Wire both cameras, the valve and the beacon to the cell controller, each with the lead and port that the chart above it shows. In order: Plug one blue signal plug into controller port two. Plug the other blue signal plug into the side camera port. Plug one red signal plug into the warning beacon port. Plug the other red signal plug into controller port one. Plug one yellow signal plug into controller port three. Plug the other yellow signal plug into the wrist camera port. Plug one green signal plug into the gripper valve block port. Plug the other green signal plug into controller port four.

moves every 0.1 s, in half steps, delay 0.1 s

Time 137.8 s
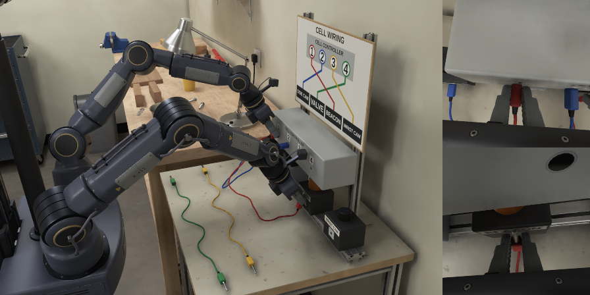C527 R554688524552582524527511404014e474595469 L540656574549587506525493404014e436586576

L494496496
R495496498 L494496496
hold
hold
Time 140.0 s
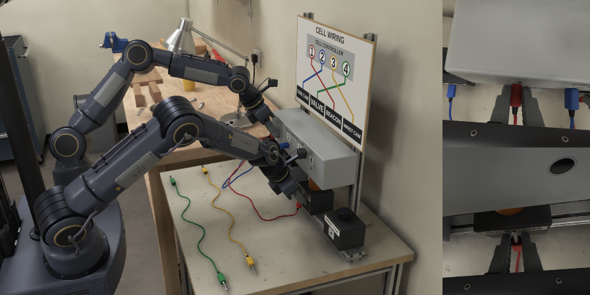C527 R554687524552582524527511404014e473595470 L540656574549587506525493404014e436586576

hold
R501498502 L504498500
R493498499 L494498496
R490498498 L491498495
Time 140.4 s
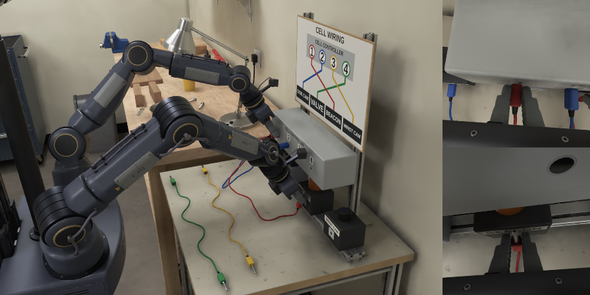C527 R554687524553582524527511404014e473595470 L540656574549587506525493404014e436586576

hold
hold
hold
hold
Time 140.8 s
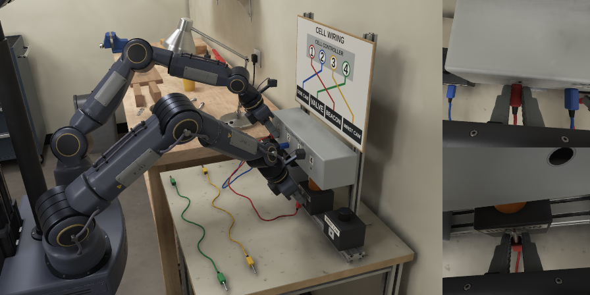C527 R554687524553581524528511404014e472593470 L540656574550586507525493404014e434584576

hold
hold
R496498497
hold
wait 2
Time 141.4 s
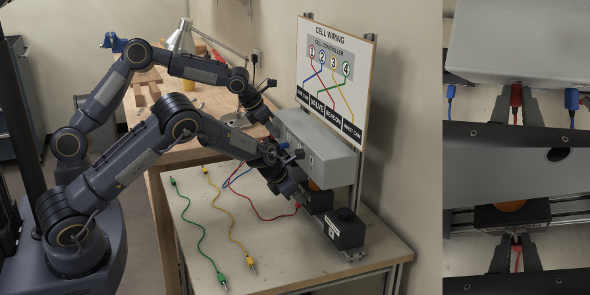C527 R553687524553581524528511404014e472593470 L540656574551586507525493404014e434584576

R504498498
R509498500
R512498503
R513498505
hold
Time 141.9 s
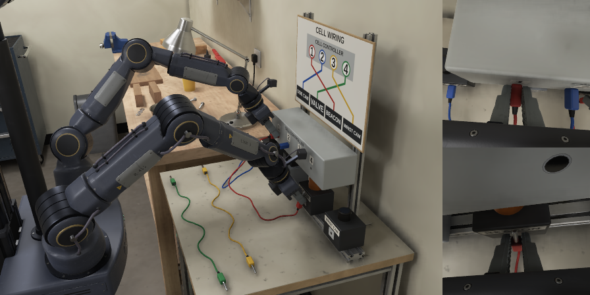C527 R554687524552582524527511404014e473594469 L540656574551586507525493404014e434584576

hold
hold
R503498501
R493498499
R490496498
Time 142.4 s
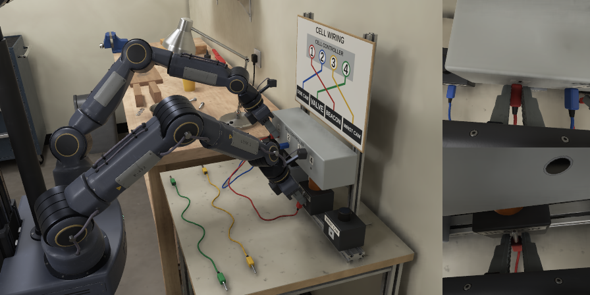C527 R554687524552582524527511404014e473595469 L540656574551586507525493404014e434584576

hold
hold
hold
R502498499
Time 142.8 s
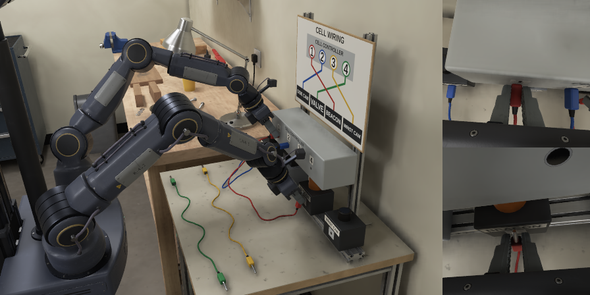C527 R553687524553581525528511404014e472593470 L540656574551586507525493404014e434584576

R507498501
R512500503
R513498505
R515498504
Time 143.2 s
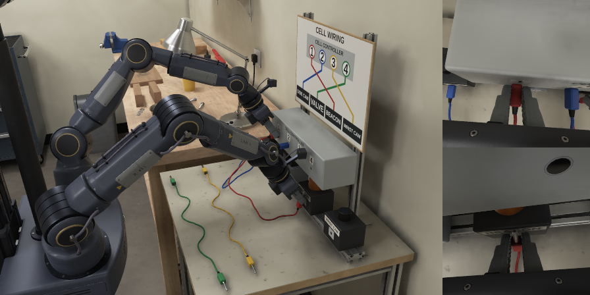C527 R554687524552582524527511404014e473594470 L540656574551586507525493404014e434584576

hold
hold
R488496494500502500500 L496496495
R462492485500506504500
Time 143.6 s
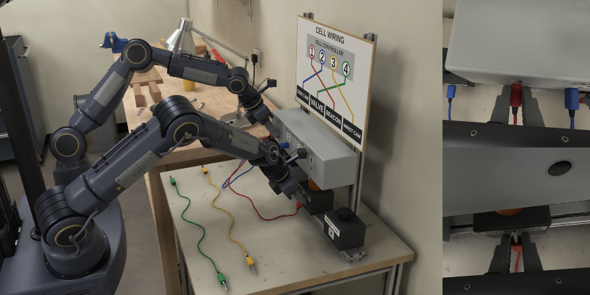C527 R554687524552582524527511404014e473595469 L540656574551586507525493404014e435584576

R436494473499512512500 L496496497
R433494463497518517500
R445498464495520522500
R458502464493522523500
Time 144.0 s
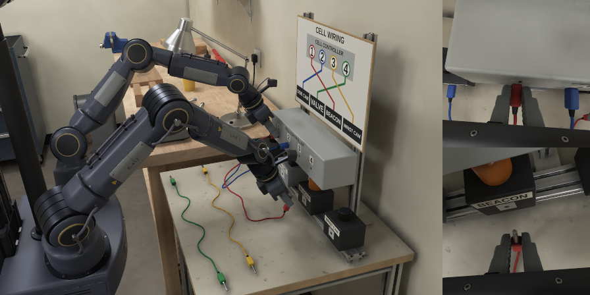C527 R543686518546587517516511402014e468587469 L540656574550586506525493404014e434584576

R466504465495522522500e507502481
R466504465496522524500e508502480
R467504465496522524500 Le502506508
R469506468495520522500
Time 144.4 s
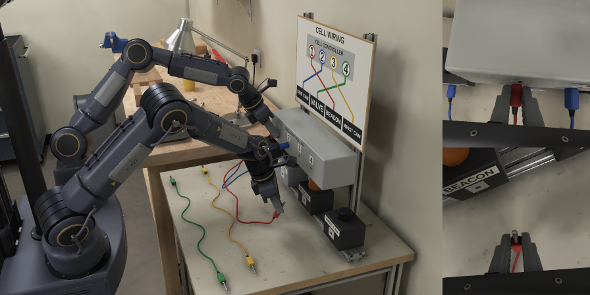C527 R535687511533594508498509400014e467586465 L540656574550586507525493404014e434584576

R476512469495520522500
R486516471496520520500
R493522472496520520500
R498524477497518517500
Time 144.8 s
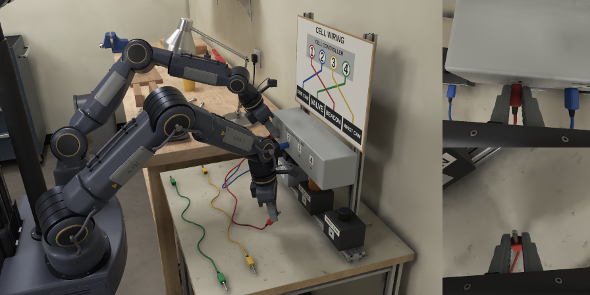C527 R531690505519598501482505402014e469588464 L540656574550586507525493404014e434585577

R503530479496514515500
R505532482497510512500
R506530486
R508526489498502501517
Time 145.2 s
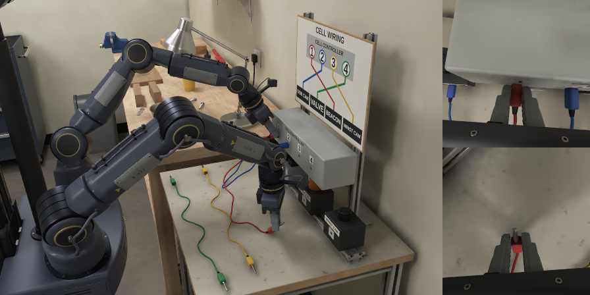C527 R533696501508600498472501404015e474595464 L540656574550586507525493404014e434585577

R504518494
hold
hold
hold
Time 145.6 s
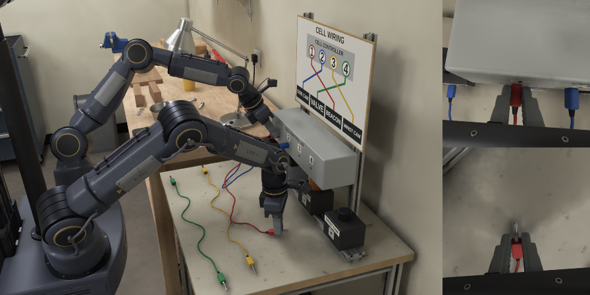C527 R534698501507600498471500404021e475596465 L540656574550586507525493404014e434585577

hold
hold
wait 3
R500498500
hold
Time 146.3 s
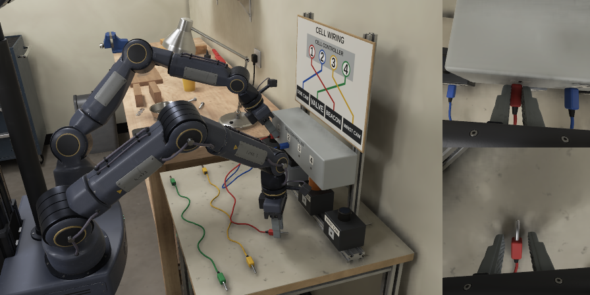C527 R534699500508600497472500404031e475596465 L540656574550586507525493404014e434585577

hold
R499498498
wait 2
R497498499498502492500
R496496500493504481500
R494494501491506471500
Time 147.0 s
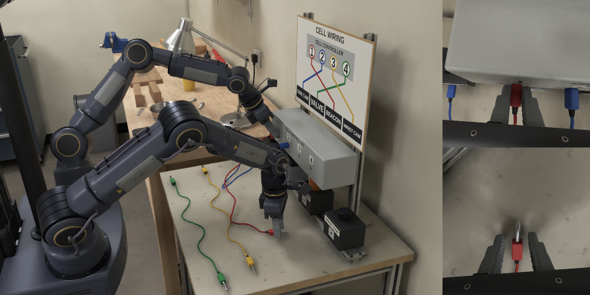C527 R534699501510599497471500404031e475596465 L540656574550586507525493404014e434585577

R494494501489508468500
R494494501488508466500
R494496501488508466500
R491500500490506469500
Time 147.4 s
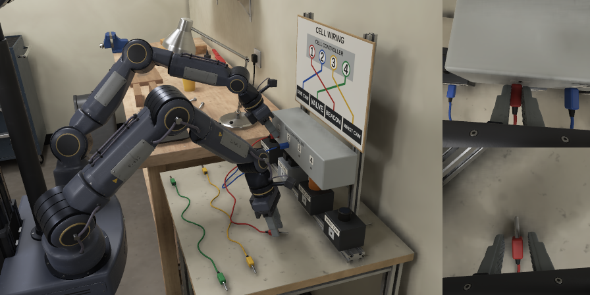C527 R533698501532594488466499406031e466589476 L540656574550586507525493404014e434585577

R491506500490506474500
R491508500491506478500
R494506501493504481500
R497502499497502488500
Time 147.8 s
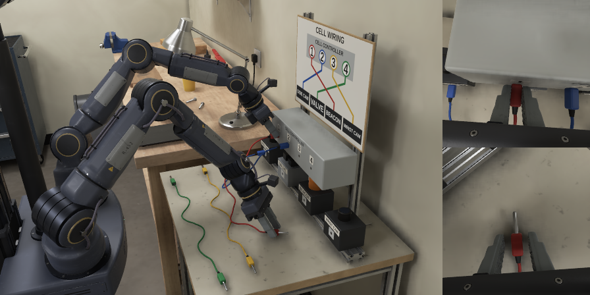C527 R532699501549585479462500408031e456590493 L540656574550586507525493404014e434585577

hold
hold
R497500499500500500469
hold
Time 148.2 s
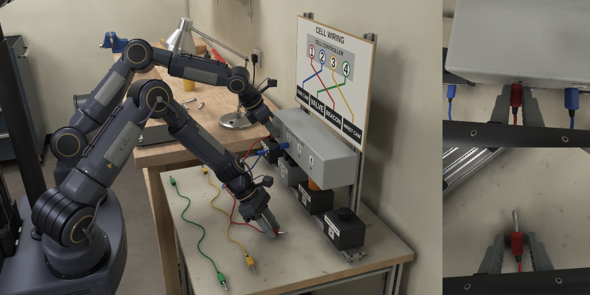C527 R532700501553582478461500408031e453591498 L540656574550586507525493404014e434585577

hold
hold
hold
hold
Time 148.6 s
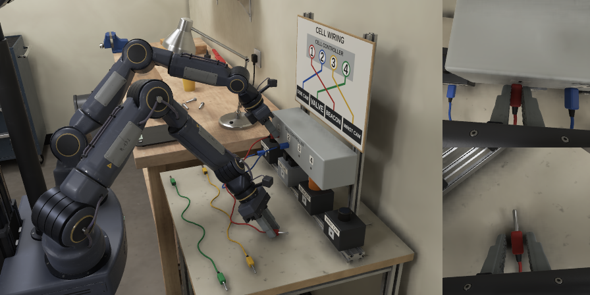C527 R532700502553582478461500408019e453591498 L540656574550586507525493404014e434585577

hold
hold
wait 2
R496490497501492502500
R496482497503482505500
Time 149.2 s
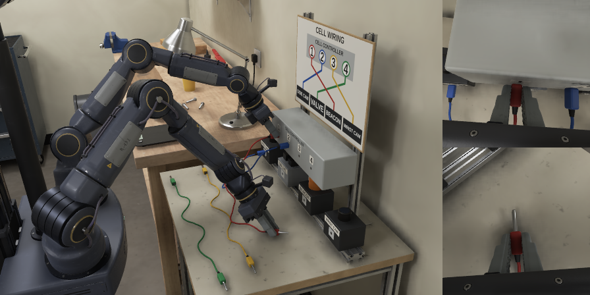C527 R531700502553582478461500408014e453591498 L540656574550586506525493404014e434585577

R496474500505474506500
R495472503505470506500
R497472512506468508500
R499476521506468508500
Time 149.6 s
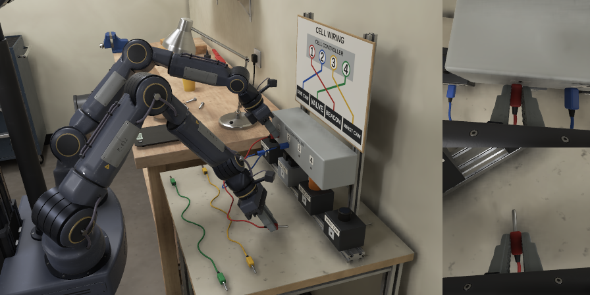C527 R531695502552585491480501402014e454585489 L540656574550586506525493404014e434585577

R503478530508466507500
R505480538508466507500
R508480540506466508500
R507482541505466506500
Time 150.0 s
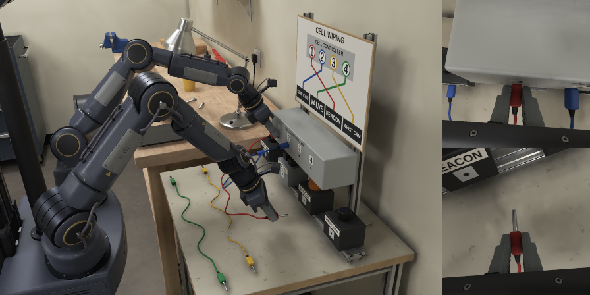C527 R532690510547588508505506400014e459582475 L540656574550586507525493404014e434585577

R514484542505470506500
R523488544505474506500
R530498534504484505500
R532504525503492501500
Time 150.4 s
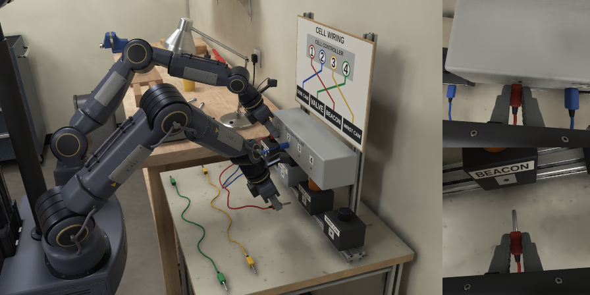C527 R536688519540589520525510404014e467586464 L540656574550586507525493404014e434585577

R519504513
R504500505
hold
hold
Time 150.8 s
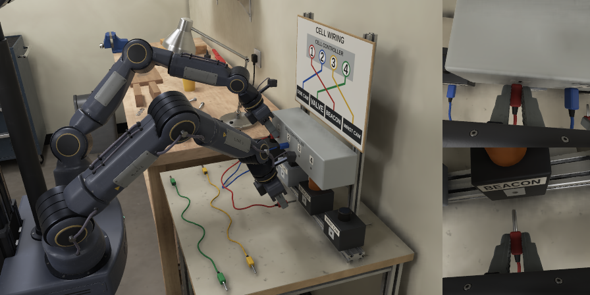C527 R540689521540589521527511404014e471590464 L540656574550586507525493404014e434585577

hold
hold
R501498497
R513498500
R527498500
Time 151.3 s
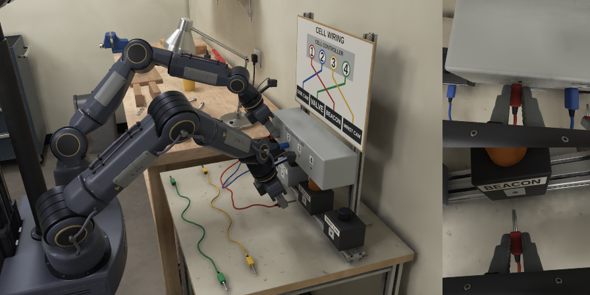C527 R540689521540589521527510404014e471590464 L540656574550586507525493404014e434585577

R529498501
R526498503
R523496507
R526498508
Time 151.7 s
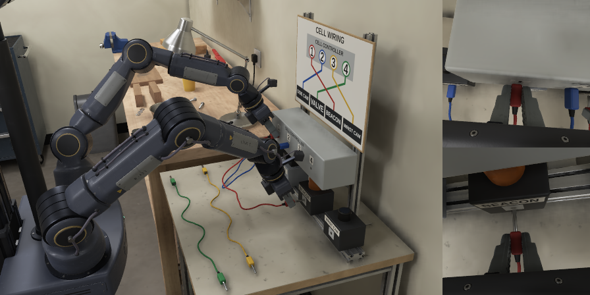C527 R546689522540589521527511404014e474594464 L540656574550586507525493404014e434585577

R532496507501500497500e518530500
R530496508
R530496508
R533496509
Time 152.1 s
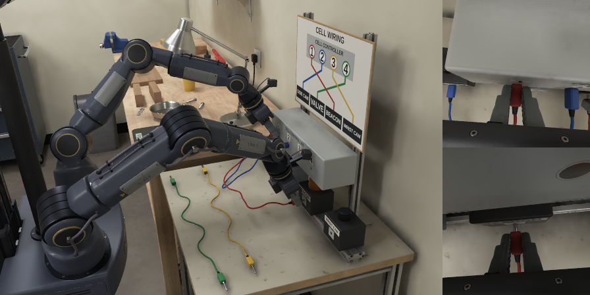C527 R551689523539590520527510404014e477599464 L540656574550586507525493404014e434585577

R525496506
hold
hold
R504496500
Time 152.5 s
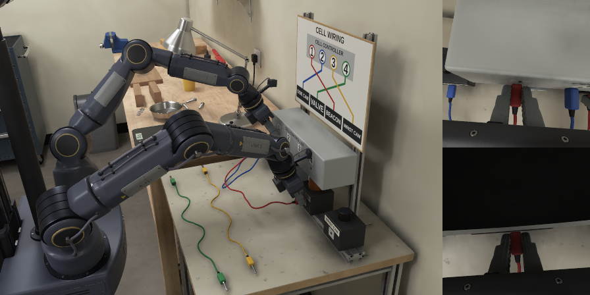C527 R554689524538590520527510404014e478602465 L540656574550586507525493404014e435585577

R496496497
R494496496
hold
hold
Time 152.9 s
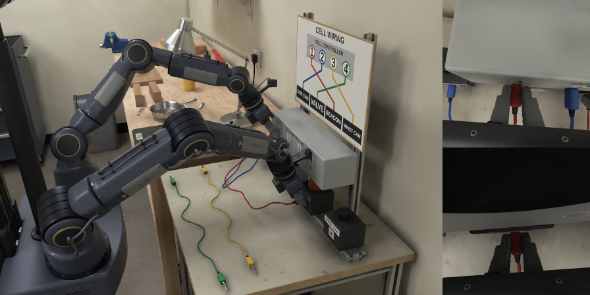C527 R554689524539589521527511404014e478601465 L540656574550586507525493404014e434585577

R495494498499498498517 L499496498499500498517
hold
hold
R495496498
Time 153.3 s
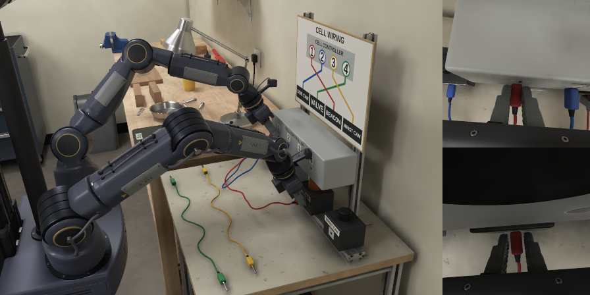C527 R553689524540589521528510404028e478600465 L540656574550586506525492404015e434585577

L497500499
hold
hold
hold
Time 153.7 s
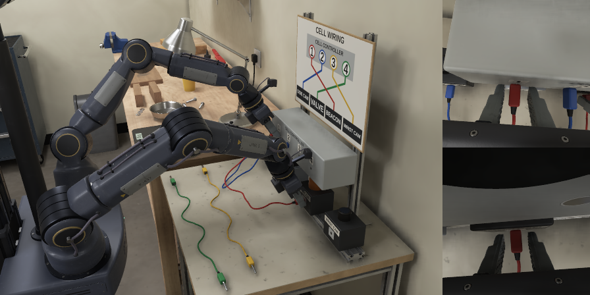C527 R553689524540589521528510404031e477600465 L540656573551586506525492404031e434585577

hold
hold
hold
L496498500
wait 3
R478480491500510500500 L475482494503492501500
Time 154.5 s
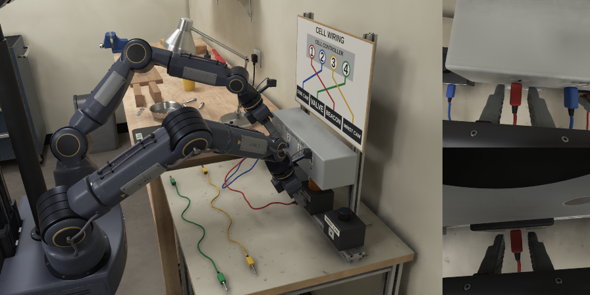C527 R553689524540589521528510404031e477600465 L540656574551586506525492404031e434584577

R456464481500520500500 L451466490501482502500
R437454475497530499500 L431462491500472500500
R432460470496536502500 L426480498501464502500
R436470469496538502500 L428500503502462504500
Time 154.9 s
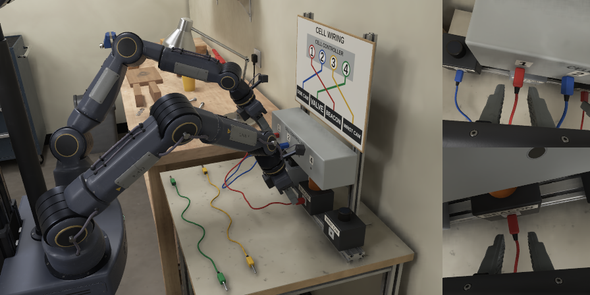C527 R545683521543589515515509402031e470590466 L531651572549586513537493407031e427577574

R442480468496538500500 L433514508501462502500
R445484469496538500500 L435522512501460502500
R445484469497538499500 L435522512501462502500
R444484467496540502500 L434524510502462504500
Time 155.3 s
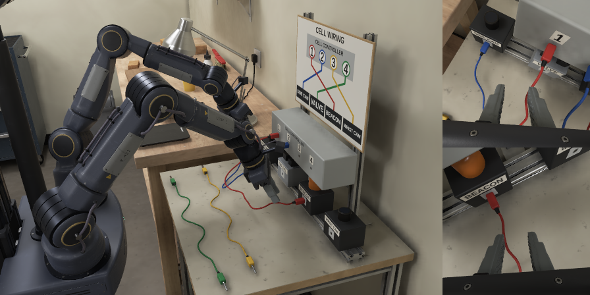C527 R533678514545589501487507401031e459580471 L516653574542587526562494421031e420570568

R442486468496538502500e466478512 L434524510500462504500
R442486468496538500500e469480508 L435522512499462503500
R442486468496538500500e467480509 L432522511501460502500
R442484468496538500500 L432524511501460502500
